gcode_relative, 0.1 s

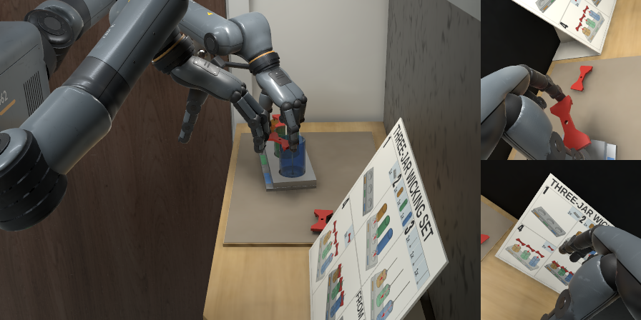R 479 -74 284, 0 0 -100, 100 0 0, 96, tips 17 -13 122, 29 106 123, 6 107 125, -18 107 121. L 539 262 132, 1 0 -100, -75 66 -1, 45, tips 17 -5 124, 27 -89 125, 6 -45 65, -13 -42 58. Base. Camera 664 -1103 753, -14 89 -44, 99 13 -4

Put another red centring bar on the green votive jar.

T2 G91 G1 X0.9 Y14.4 Z8.8 A-0.2 B-0.1 C-3.7 S30.5
